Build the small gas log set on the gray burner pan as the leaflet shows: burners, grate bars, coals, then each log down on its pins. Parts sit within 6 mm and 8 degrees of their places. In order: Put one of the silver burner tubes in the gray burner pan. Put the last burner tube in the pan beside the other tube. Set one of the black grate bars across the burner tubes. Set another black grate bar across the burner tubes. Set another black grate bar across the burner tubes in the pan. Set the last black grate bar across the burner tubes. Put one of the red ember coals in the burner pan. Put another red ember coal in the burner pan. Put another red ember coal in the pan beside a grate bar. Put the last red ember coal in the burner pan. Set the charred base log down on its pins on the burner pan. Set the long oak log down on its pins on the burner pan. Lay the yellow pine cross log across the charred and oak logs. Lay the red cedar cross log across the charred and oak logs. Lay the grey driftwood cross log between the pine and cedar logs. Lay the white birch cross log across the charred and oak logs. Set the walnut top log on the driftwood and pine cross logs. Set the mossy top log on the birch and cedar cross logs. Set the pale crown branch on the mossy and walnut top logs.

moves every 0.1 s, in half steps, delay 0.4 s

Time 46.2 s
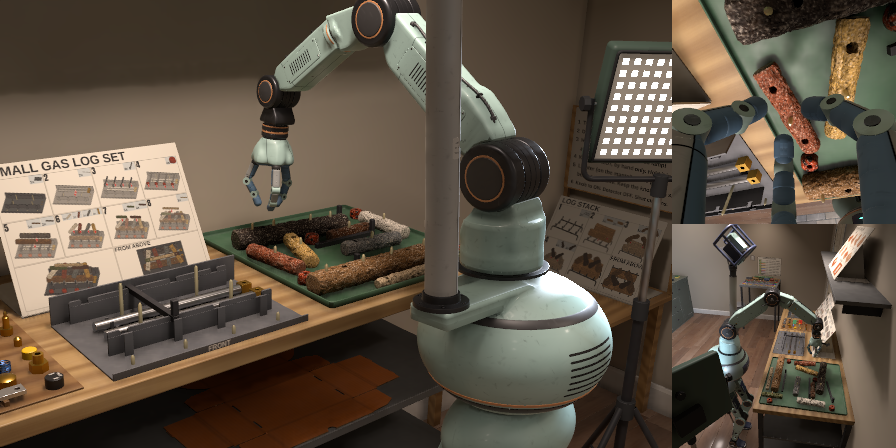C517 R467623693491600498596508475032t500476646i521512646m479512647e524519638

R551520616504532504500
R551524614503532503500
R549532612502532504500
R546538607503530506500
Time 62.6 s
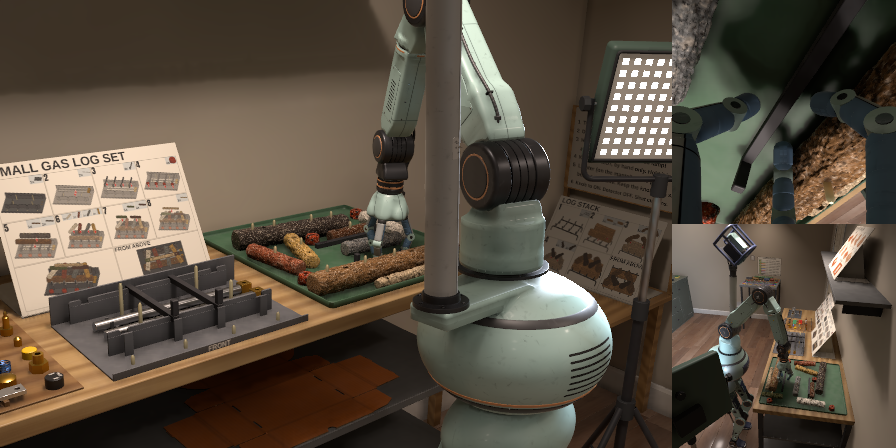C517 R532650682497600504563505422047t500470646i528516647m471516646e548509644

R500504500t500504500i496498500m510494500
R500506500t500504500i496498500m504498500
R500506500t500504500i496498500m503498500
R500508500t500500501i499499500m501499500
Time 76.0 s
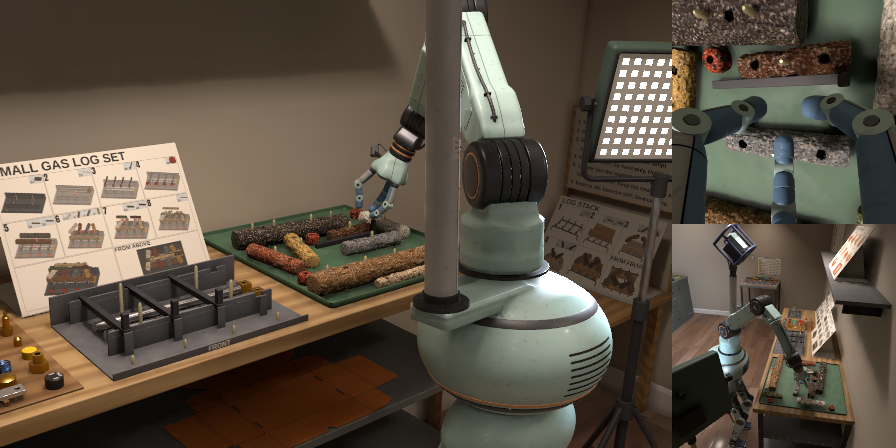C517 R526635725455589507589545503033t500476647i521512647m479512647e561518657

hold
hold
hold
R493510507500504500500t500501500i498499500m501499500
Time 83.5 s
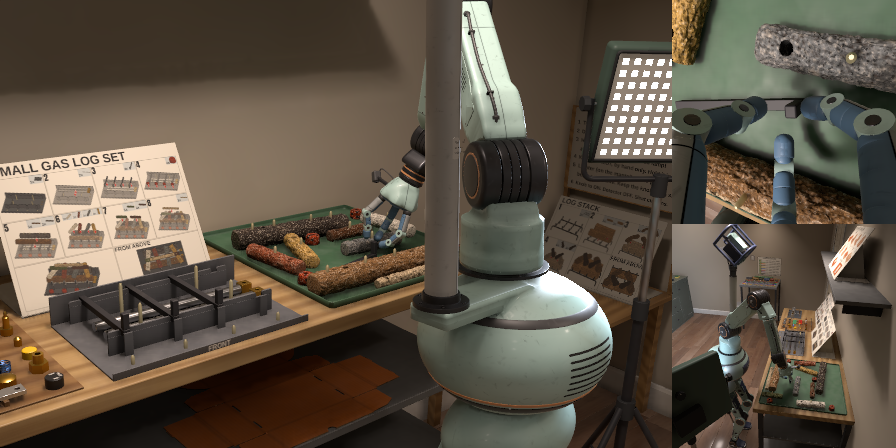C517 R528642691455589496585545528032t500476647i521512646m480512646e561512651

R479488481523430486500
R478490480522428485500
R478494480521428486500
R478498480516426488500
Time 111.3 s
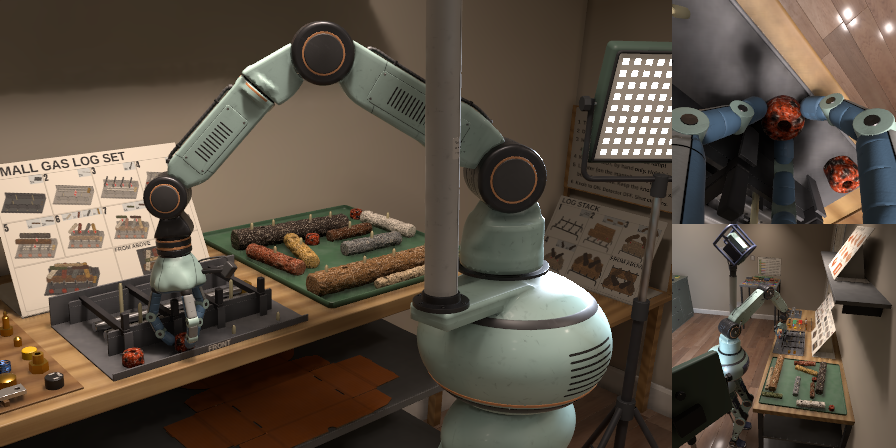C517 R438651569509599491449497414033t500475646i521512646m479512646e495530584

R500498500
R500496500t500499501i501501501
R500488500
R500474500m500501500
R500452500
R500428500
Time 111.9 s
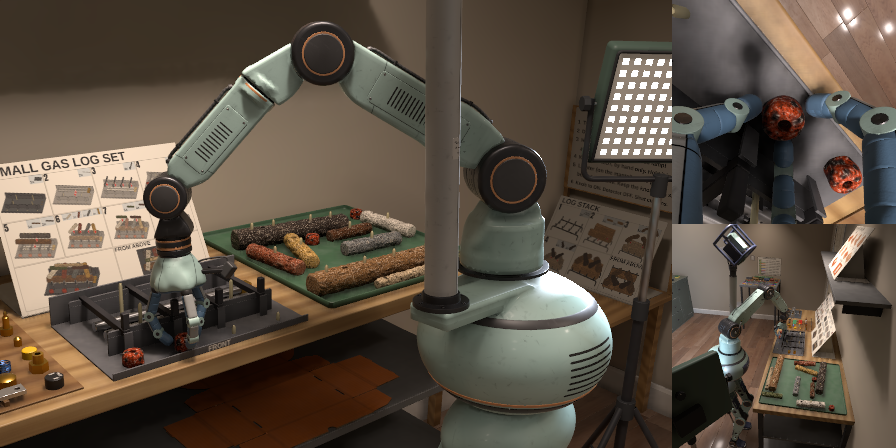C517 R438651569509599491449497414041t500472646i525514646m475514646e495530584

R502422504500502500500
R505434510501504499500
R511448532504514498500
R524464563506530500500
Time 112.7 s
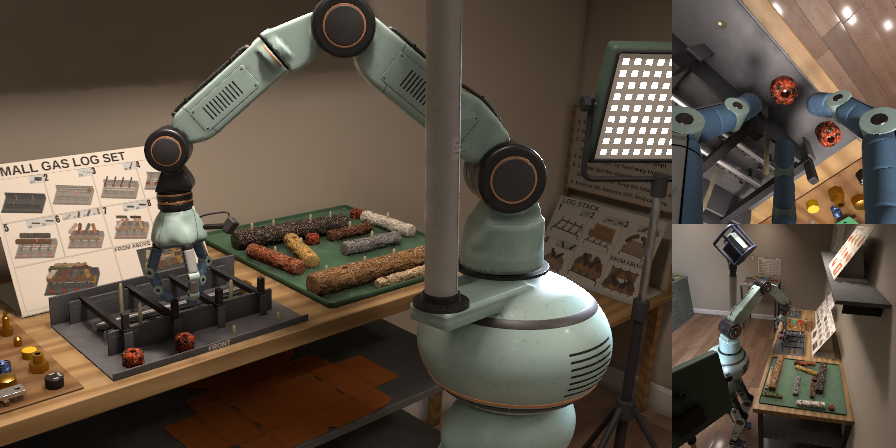C517 R439630573509599492445499416043t500471647i526515647m475515646e504518586

R548494619511556502500
R549496622511558502500
R547498621511556502500
R547500621511556502500
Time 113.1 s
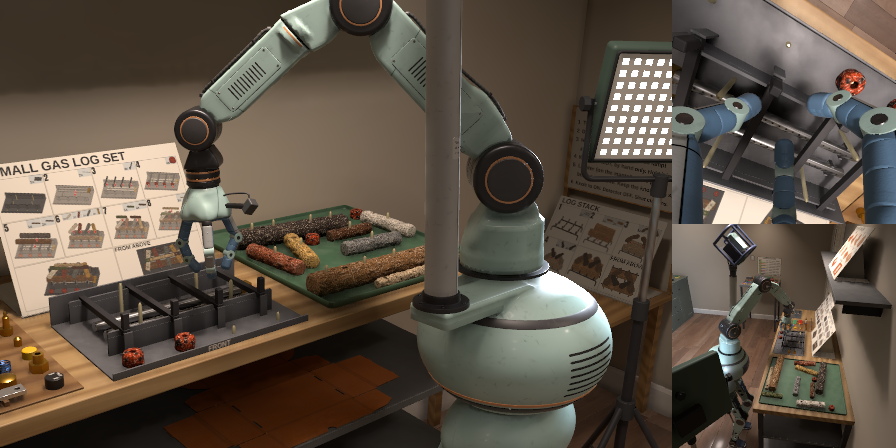C517 R448626595507600496419503442043t500471647i526515647m475515646e512510596

R547500618510556504500
R546502620509558505500
R547504618509558505500
R547504621510558507500
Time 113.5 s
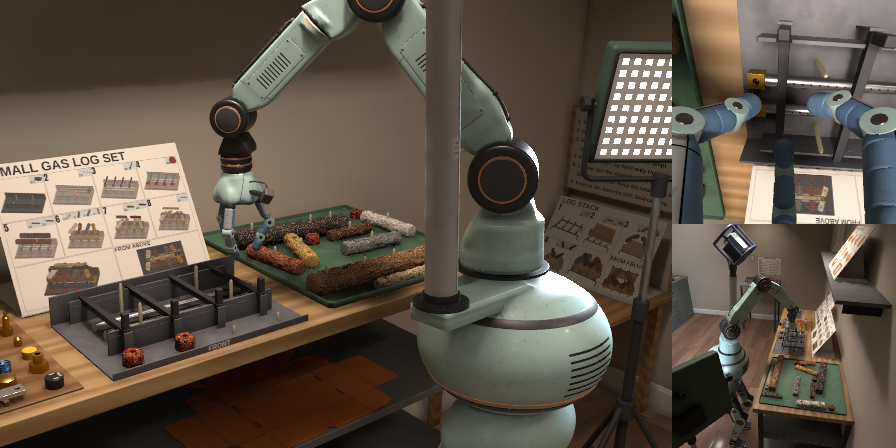C517 R459625622504600501402504482043t500471647i526515647m475515646e520506606

R547504618510554507500
R546504620509556508500
R547506621508558510500
R546508620508556510500
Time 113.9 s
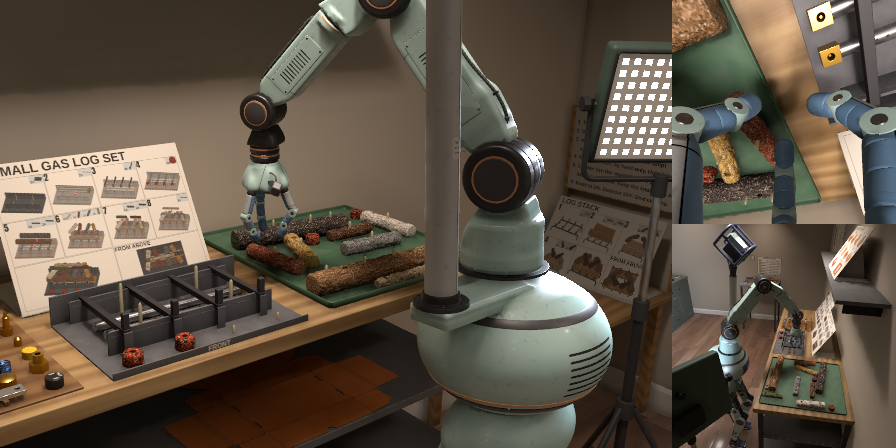C517 R469626648502600506403500526043t500471647i526515647m475515646e526505616

R546508620508556510500
R546508620509556511500
R544508618508554512500
R546510620508556512500
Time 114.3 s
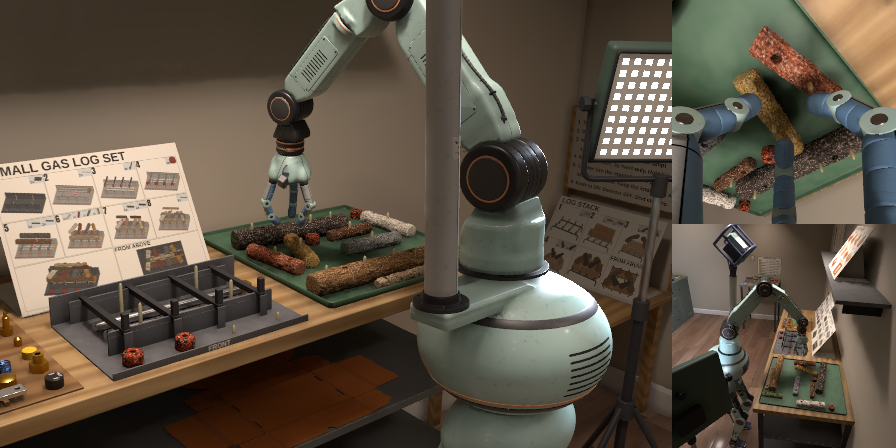C517 R478626671500599511420493559043t500471647i525515647m475515646e530507626

R547512621506556514500
R546514620506556514500
R547514621505556515500
R546516620505554515500
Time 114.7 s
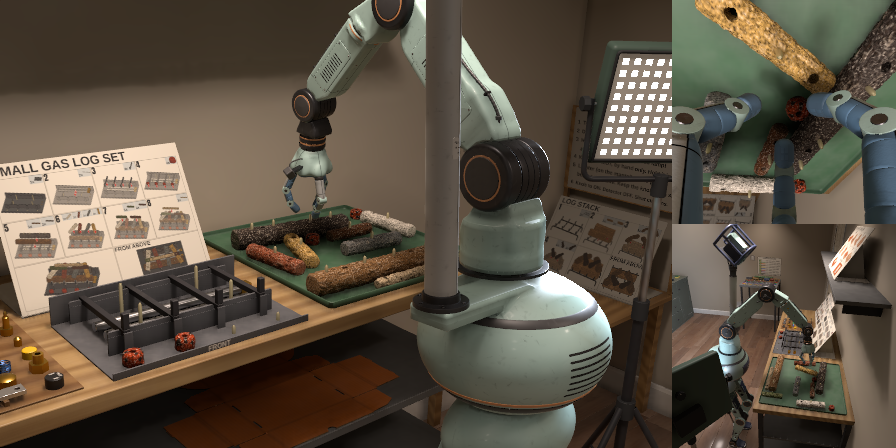C517 R490628701497599517457484589043t500471647i525515647m475515646e534512638

R547516621505554515500
R544518618504554517500
R544522618505554518500
R541526613505550518500
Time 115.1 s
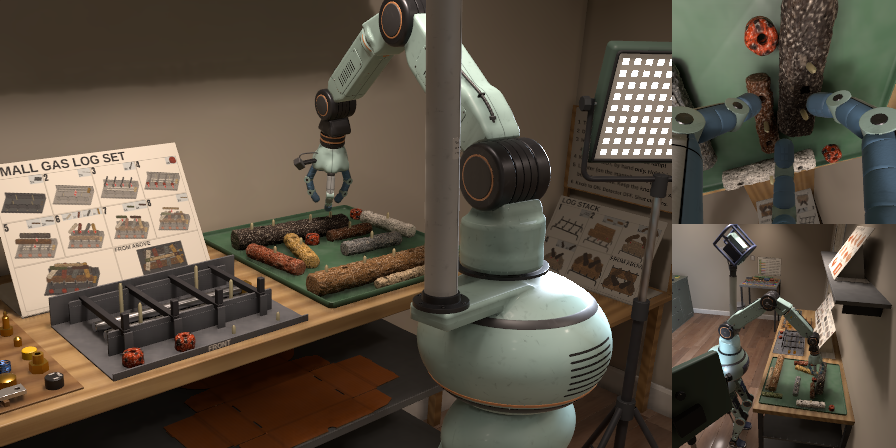C517 R500631727494597522499478598043t500471647i525515647m475515646e538521651

R538526602505546515500
R531528585504538514500
R520528558502526510500
R510526533503516506500
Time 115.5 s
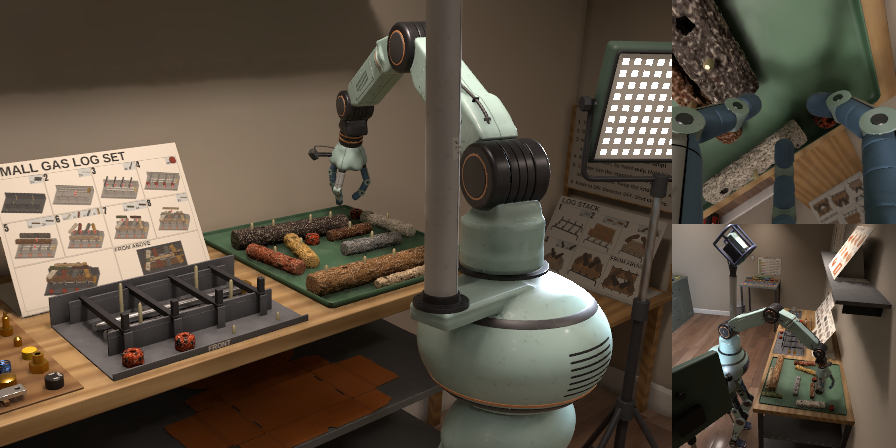C517 R511634753492596526541479589043t500471647i525515647m475515646e543535664

R504518517503506503500
R500508506501502501500
hold
hold
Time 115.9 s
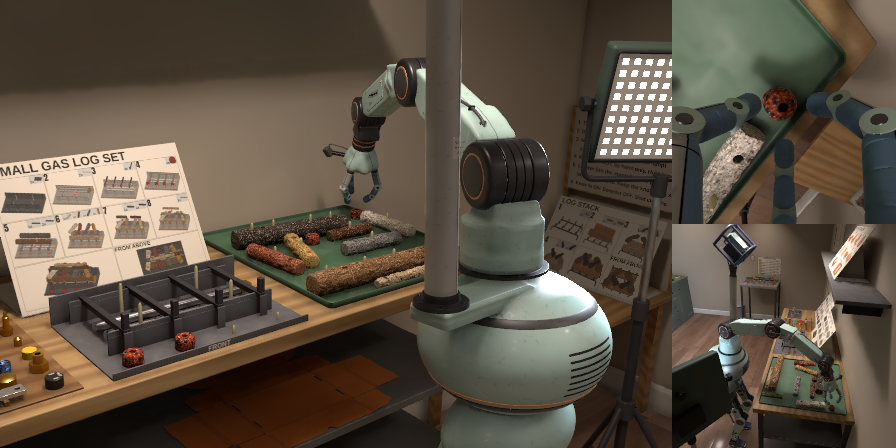C517 R518640771491595530567484573043t500471647i525515647m475515646e547554674

hold
R501508499t500499500i501501500m499500501
R504518496
R504530496
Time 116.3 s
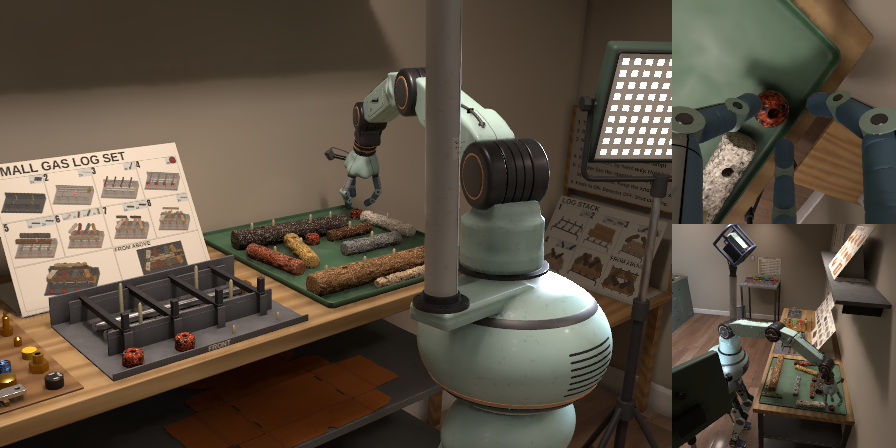C517 R519643774490595531569484570043t500471647i525515647m475515646e548557675

R503534497
R501532499
R500524500
R500512500
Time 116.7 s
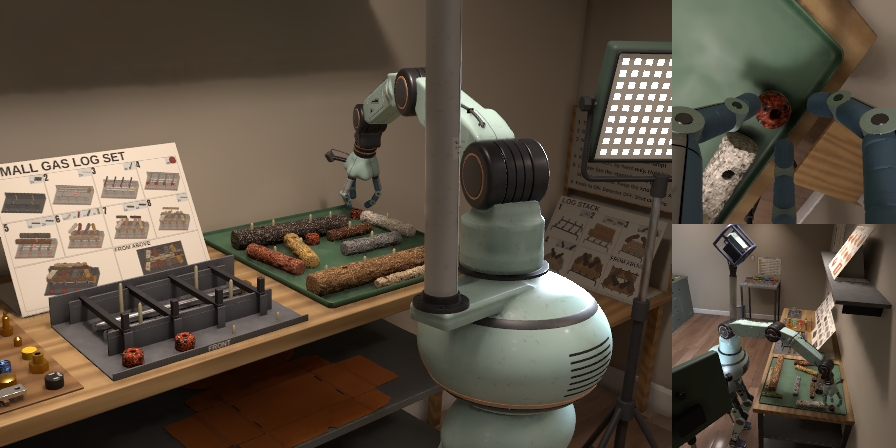C517 R519645773491595531569484571044t500470647i526515647m474515647e548557675

hold
Rt500499500m499500500
hold
Rt500506500i494496500m506496500
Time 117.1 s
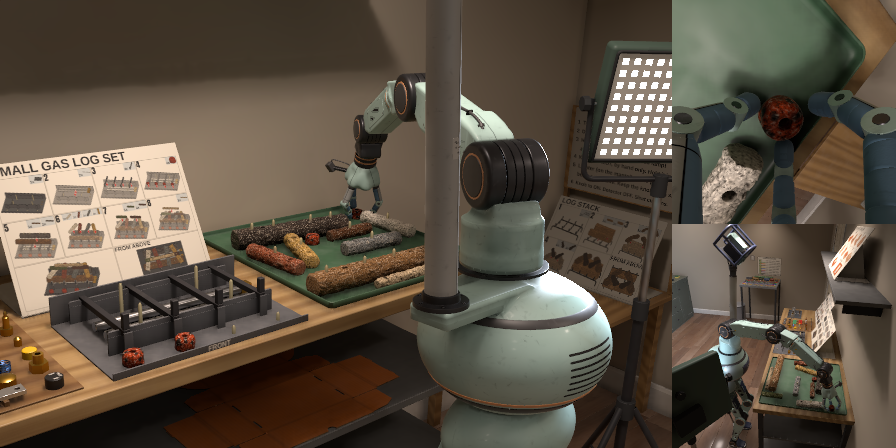C517 R519651773491595531569484571045t500470647i526515647m474515647e548561675

Rt500512500i489493500m511494500
Rt500512500i489494500
Rt500503499i495497498m504497498
Rt500504497i491495495m507495496
Rt500507495i488493492m511493493
R500500500i489493494
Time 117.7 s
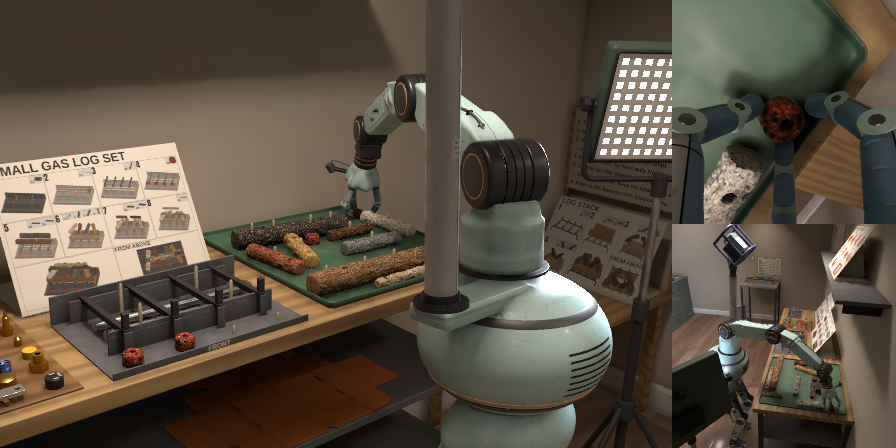C517 R519651773490595531569484571035t500475647i522513647m478513647e548561675

R499486499501498499500i490494495m510494495
R497468494501496499500t500505498i494497498m506496497
R492450474500484494500
R486440447498468487500
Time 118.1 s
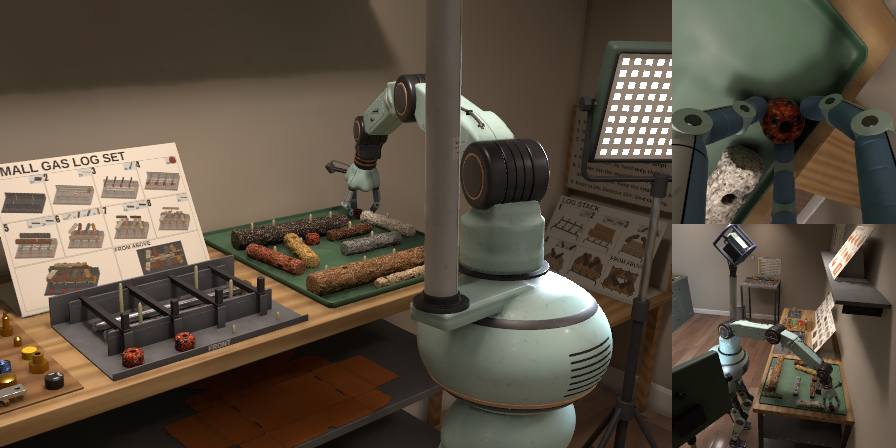C517 R519651773490595531569484571031t500477647i520512647m480512647e548561675

R480438420496454480500t500506498i493496497m507496497
R475442399495442476500
R472452391493434475500t500507498i492495497m508495497
R470458387492430476500t500508497i491495496m509494496
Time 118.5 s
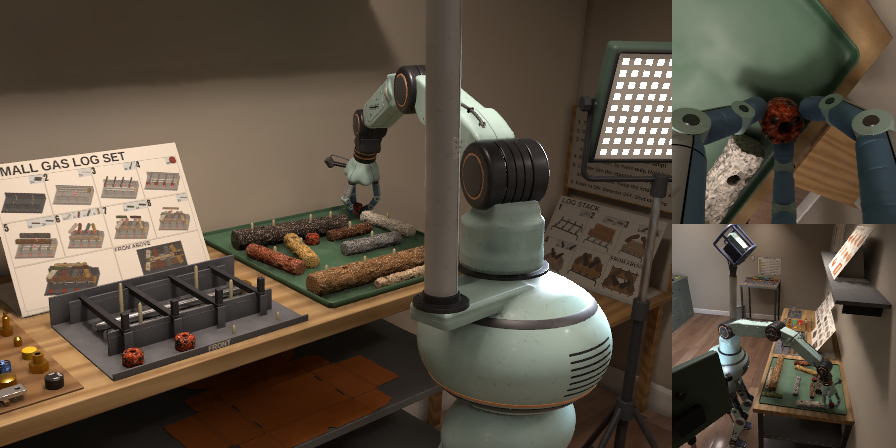C517 R518645770491595531564482574031t500476646i520511646m480511646e547553673

R470462384489430476500i491494496m510494496
R472466382489428476500
R470470381489426479500
R469474383488428481500
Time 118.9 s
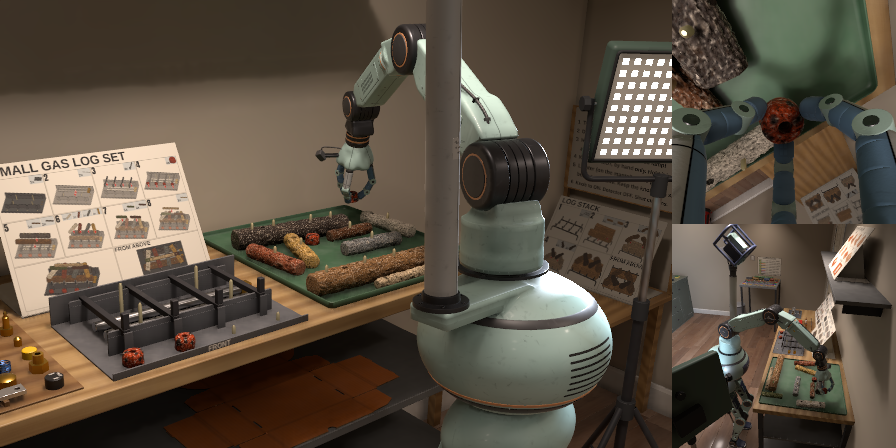C517 R513633750495596526526476594030t500476646i520511646m480511646e544532662

R469476383485428481500
R469480383485428481500
R469482380485426484500
R469482380482424487500
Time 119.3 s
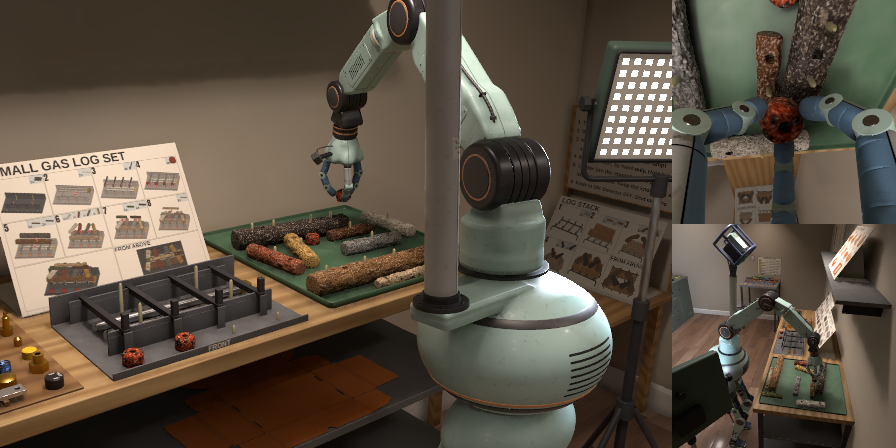C517 R507626725499598518470482594030t500477646i520511646m480511646e541517649

R470486381481426488500
R469488380481426488500
R467490378480424490500
R469494380480426493500
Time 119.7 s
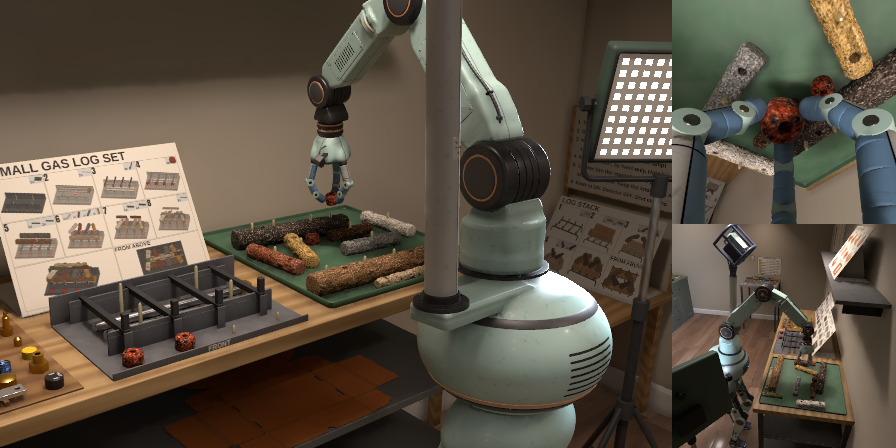C517 R500621699505599510424497565030t500477646i520511646m480511646e539508636

R469498383478426494500
R469500380477426495500
R469504383476426497500
R469508383474428498500
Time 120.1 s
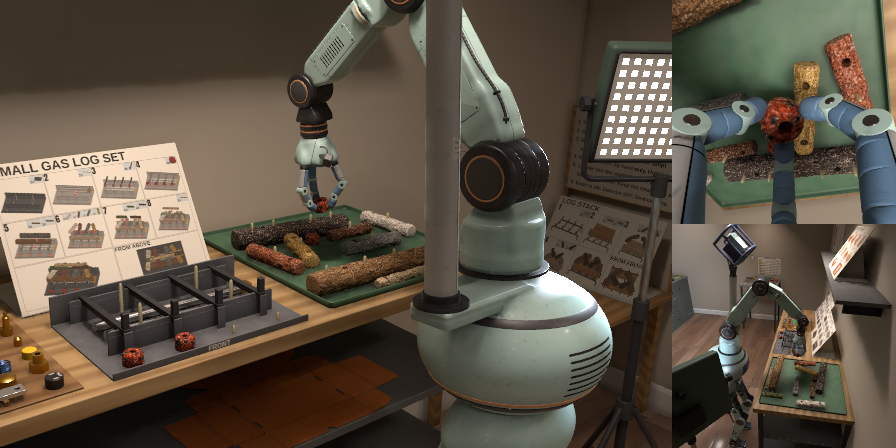C517 R494618672511599502402511514030t500477646i520511646m480511646e537502625

R469514383473428500500
R469520383473428503500t500508497m509493496
R470530384473430503500
R470540387473434503500
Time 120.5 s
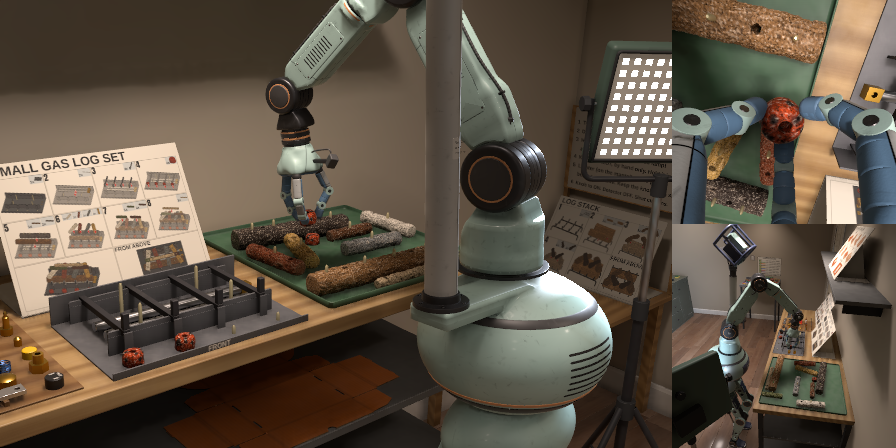C517 R487618646516599494410512458030t500477646i520511646m480511646e534500616

R473556402475442504500
R478568420479452505500
R486572447485468505500
R493568472492484503500
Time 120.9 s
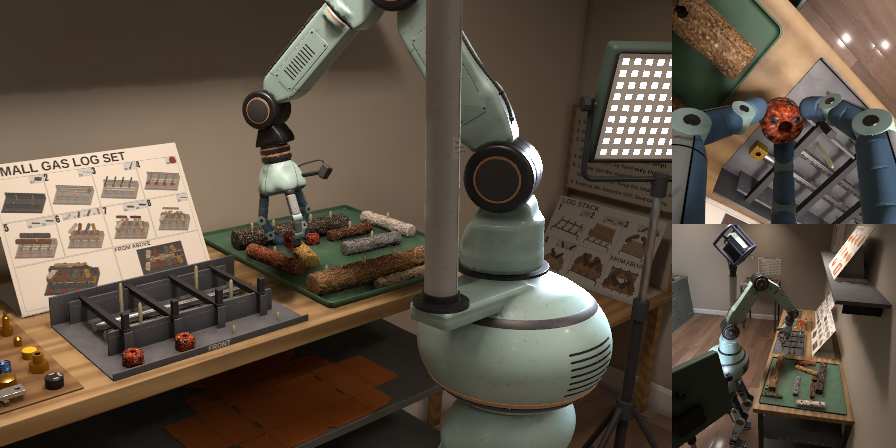C517 R481623620521597486445500416030t500477646i520511646m480511646e527502609

R497552492
R499534499t500507497i494495497m508494496
R500516500t500506498i495496498m506495497
hold
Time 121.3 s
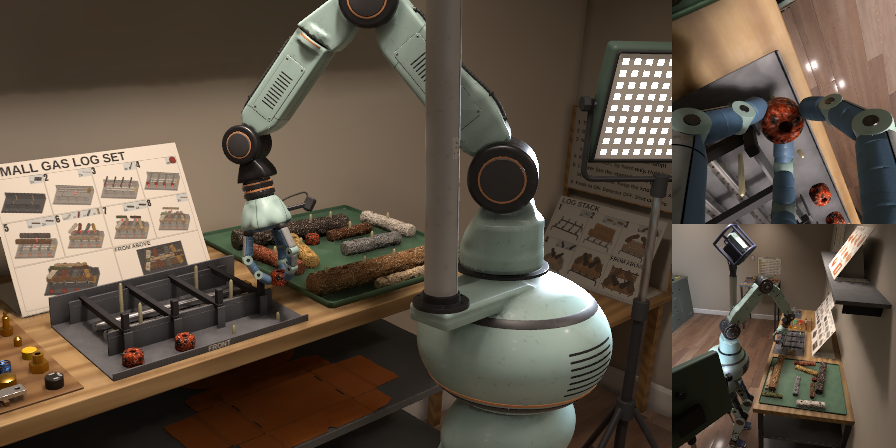C517 R476636603525595480478486403030t500477646i520511646m480511646e515510605

hold
hold
R499506501
R499510501500498500500
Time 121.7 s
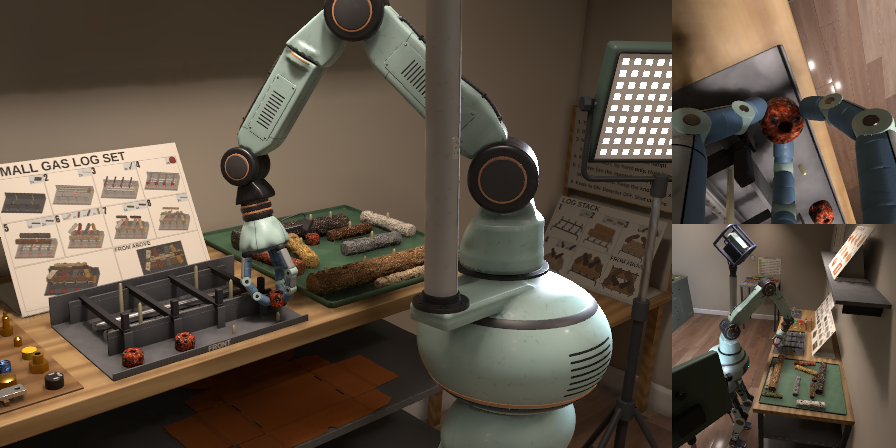C517 R476644602525595480480484403030t500476646i520511646m480511646e510514606

R500516500
R500522500
R500524500
R500522500
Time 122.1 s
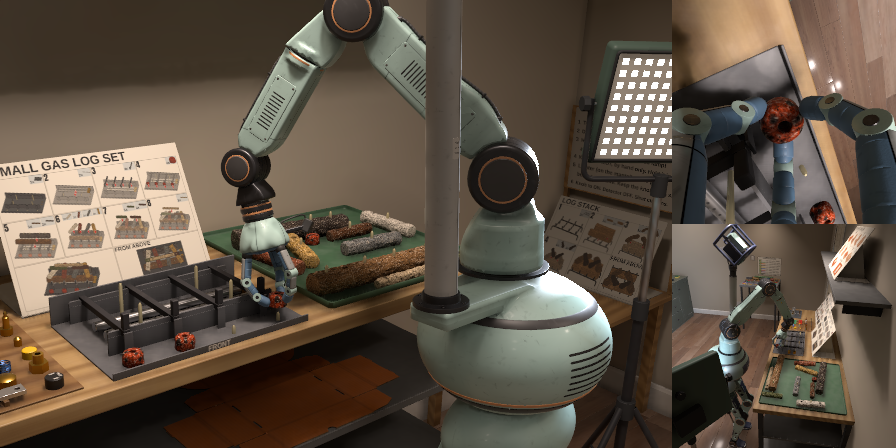C517 R476645602525595480480484403031t500476646i520511646m480511646e510515606

R500518500
R500512500
R500506500
hold
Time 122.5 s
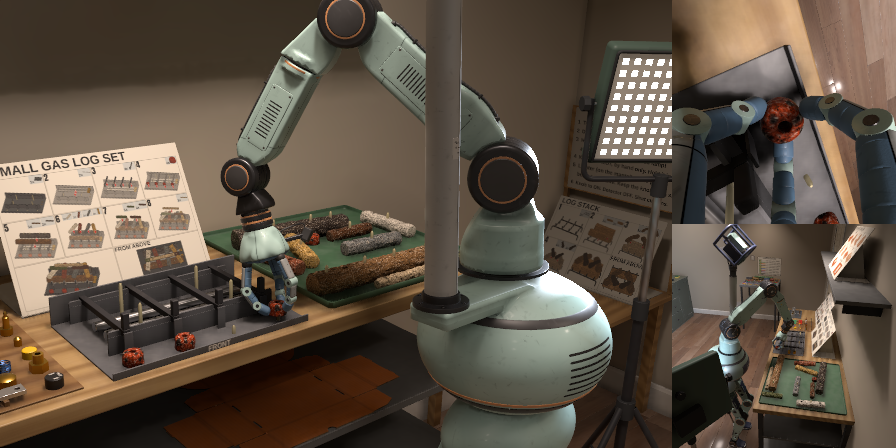C517 R476649602525595480481484403031t500476646i520511646m480511646e507517606

hold
Rt500505498i497497499m504496498
Rt500502499i499499499m502499499
Rt500499500i501501500m499501500
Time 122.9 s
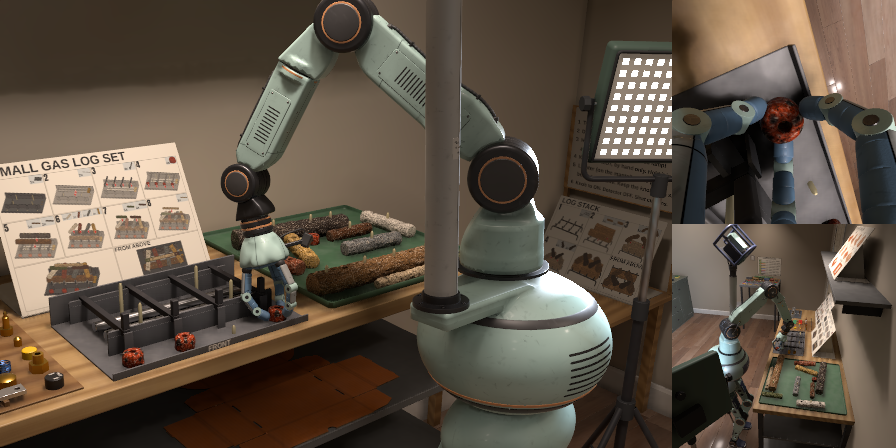C517 R476652602525595480481484403031t500476646i520511646m480511646e506519607

Rt500497500i503502500m497502500
Rt500495500i504502500m496502500
Rt500496500
Rt500498500i502501500m497501500
Ri501501500
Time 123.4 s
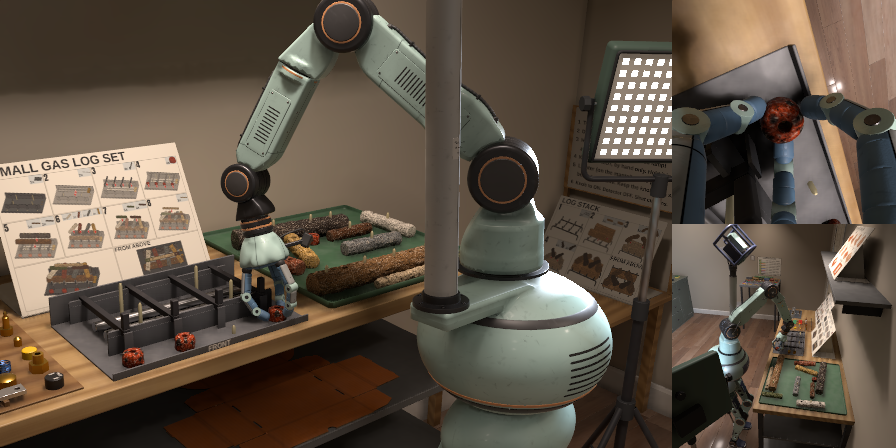C517 R476652602525595480481484403033t500475646i522512646m479512646e506519607

hold
R500498500
R500494500
R500480500m500501500
R500464500i500501500
R500440500t500499500
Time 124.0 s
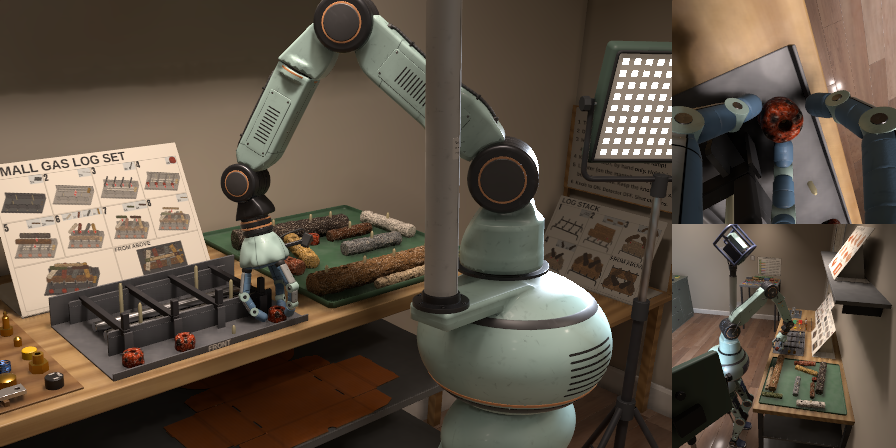C517 R476652602525595480481484403041t500471646i525514646m475514646e506519607

R500426500
R500426506501502499500
R501436514503508500500
R505448542510528498500
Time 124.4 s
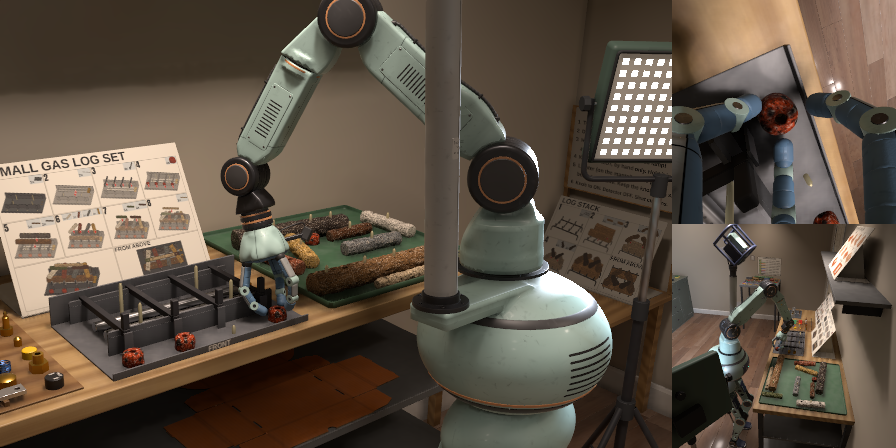C517 R476649602525595480481484403042t500471646i525514646m475514646e508516606

R509462576515546498500
R514474604520562496500
R516484617522572496500
R516490622523576499500
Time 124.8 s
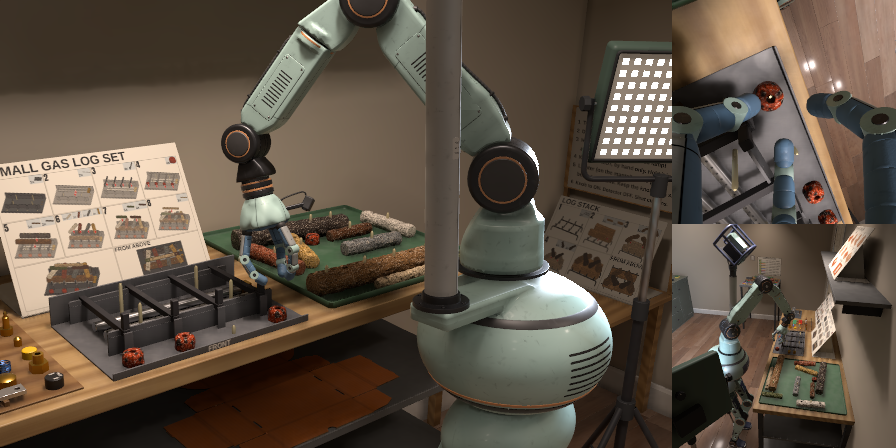C517 R476632603524595480478486403043t500470646i525515646m475514646e518507605

R515494624521578500500
R516498625521578500500
R516502625520578502500
R516506625517578505500
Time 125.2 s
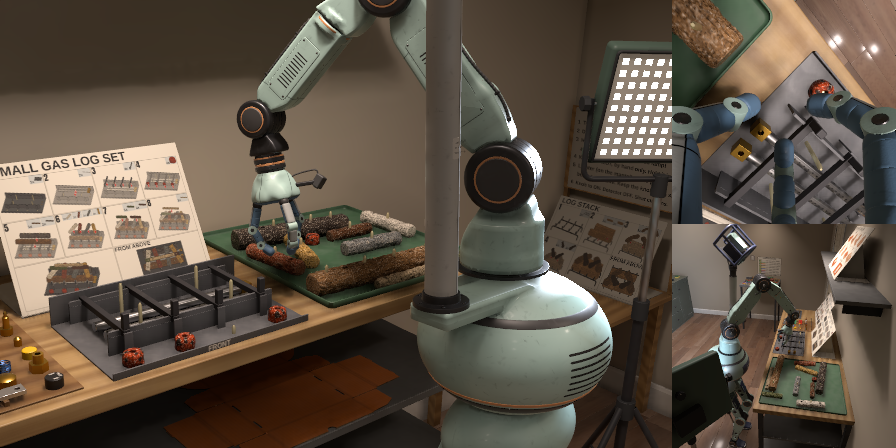C517 R479626624518597484439499421043t500470646i525515646m475514646e525504612

R516510625516580506500
R516512625514580505500
R515514624513578506500
R515518624510578509500
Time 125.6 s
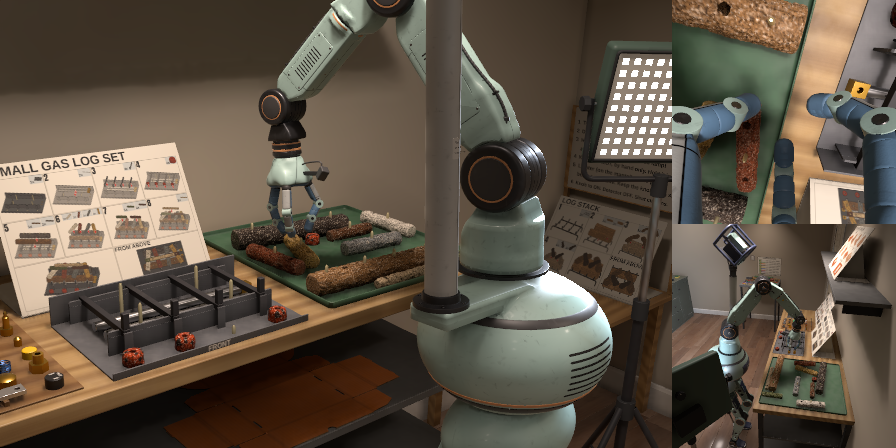C517 R482625651510599490405506469043t500470646i525515646m475514646e529505621

R516522625509580511500
R514526618506576511500
R513532611506570511500
R510536593505560510500
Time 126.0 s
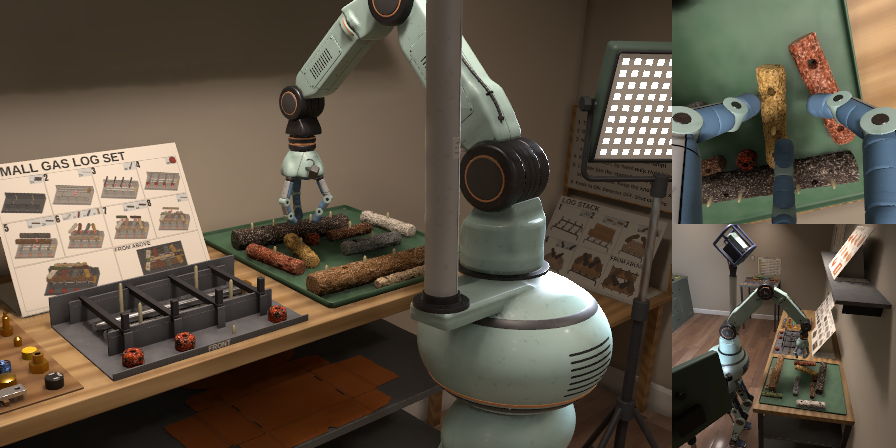C517 R486627678501600496404502528043t500470646i525515646m475514646e532509633

R508536569503544508500
R503532541502526507500
R501526520502514504500
R499516507
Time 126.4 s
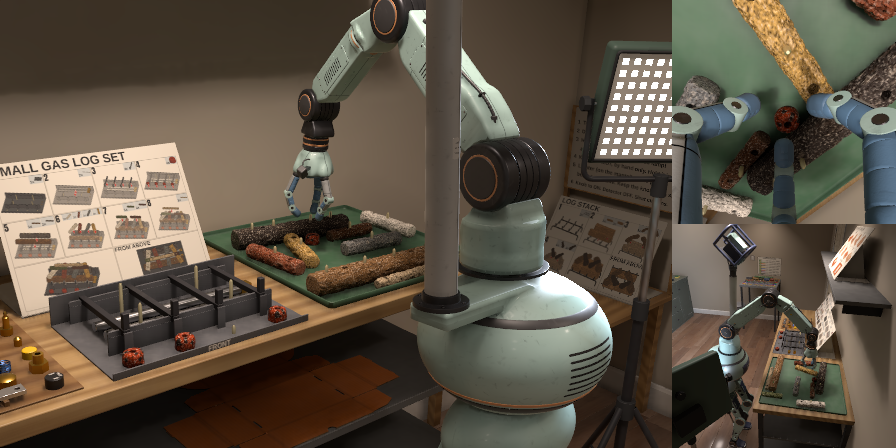C517 R489631702494600501430495571043t500470646i525515646m475514646e533519646

hold
hold
hold
hold
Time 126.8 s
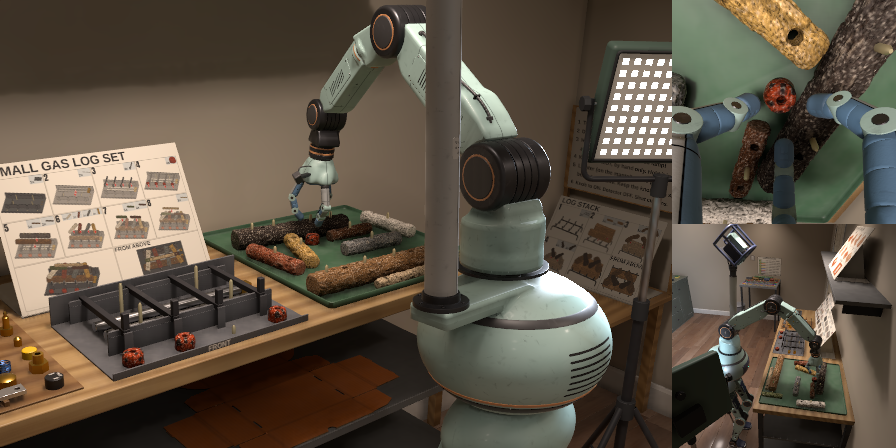C517 R490639715489599505455490589043t500470646i525515646m475514646e534526652

R507508501t500504500i498498500m502499500
R513516504t500503499i496498499m504498499
R512526505t500503500i498499500m502499500
R506530503t500502499i497498499m503498499
R501528501t500499501i501500501m499500501
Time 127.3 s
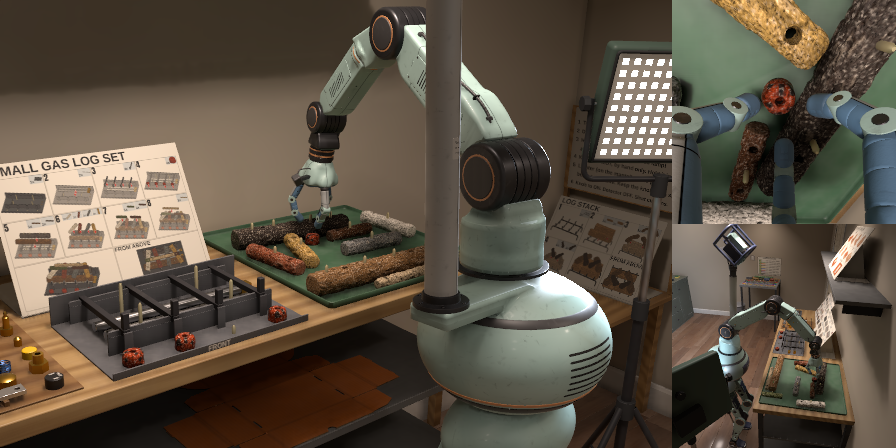C517 R490640716489599506455490589043t500470646i525515646m475514646e533526652

R500520500t500502499i496498499m504498499
R500510500t500498501i501501501m499501501
Rt500500501
Rt500500501i502501501m498501501
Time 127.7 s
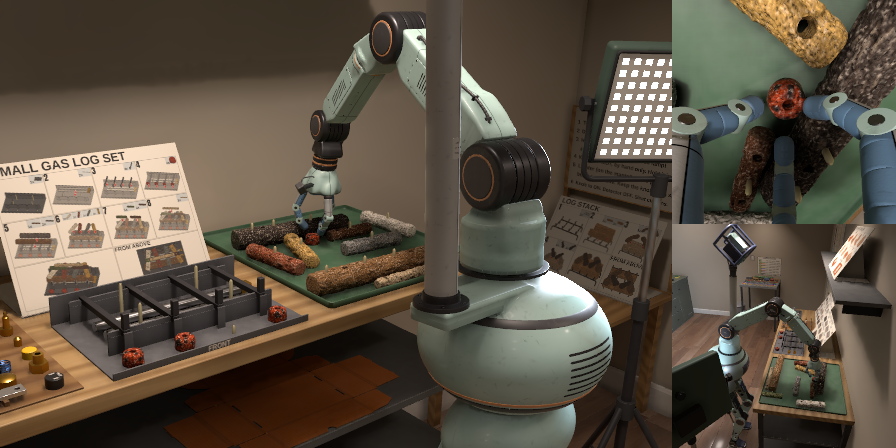C517 R492645716489599506455490589036t500474646i522513646m478513646e533528654

hold
R500502500t500497500i505503501m497502500
R494502497t500494500i508505501m495503500
R487502496i509506501
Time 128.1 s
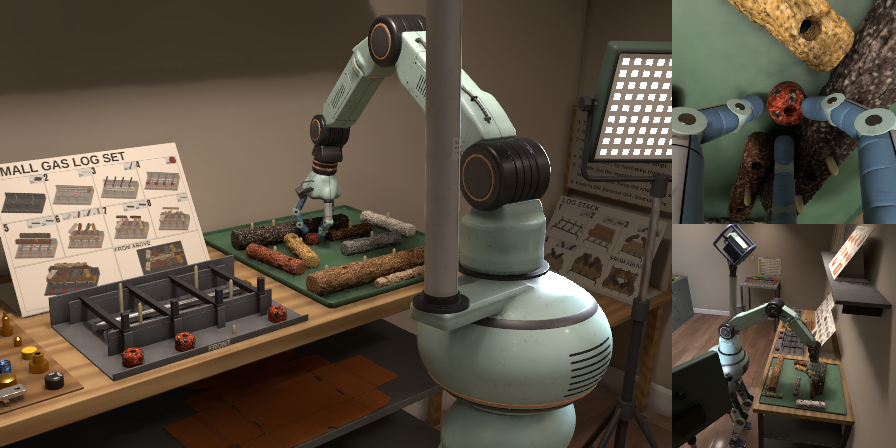C517 R492648716489599506455490589036t500473647i521512646m478513647e533530655

R489502498i508505500
Ri506505500
hold
hold
